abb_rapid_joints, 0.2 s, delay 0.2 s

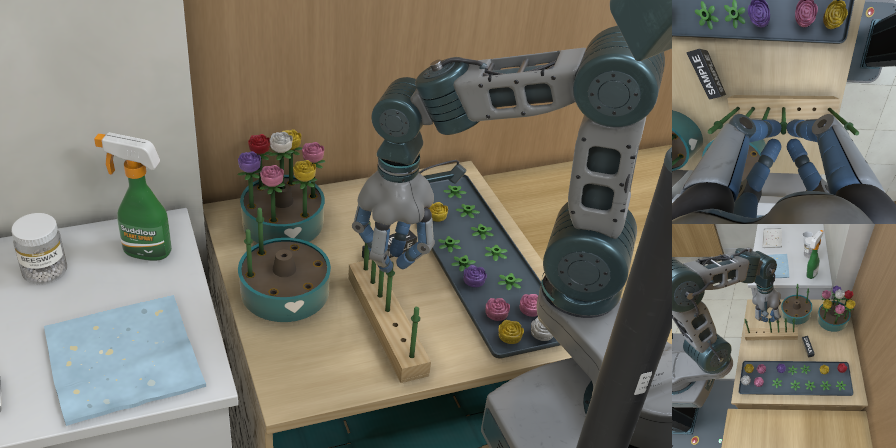R joints -8 -43 -4 124 0 60 -86, 402 245 155, 0 0 -100, -73 68 0, 19, tips 0 -19 158, 19 0 158, 0 19 158, -19 0 157. Torso joints 534. Base. Camera -561 643 1059, 74 -24 -63, -29 -96 2
MoveAbsJ [-8.2,-43.2,-3.9,124.3,0.2,59.6,-85.8], vmax, fine, tool0;
g_MoveTo 18.6;
Set_thumb [0.0,-18.7,158.0];
Set_index [18.5,0.0,158.0];
Set_middle [0.0,18.9,157.8];
Set_ring [-18.8,0.0,157.4];
Set_torso [534.4];
Set_base [0.0,0.0,0.0];

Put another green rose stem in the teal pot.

MoveAbsJ [-8.0,-43.4,-1.6,126.9,0.2,54.6,-85.7], vmax, fine, tool0;
Set_thumb [0.0,-18.6,158.0];
Set_index [19.0,0.0,158.0];
Set_middle [0.0,19.2,157.8];
Set_ring [-19.7,0.0,157.5];
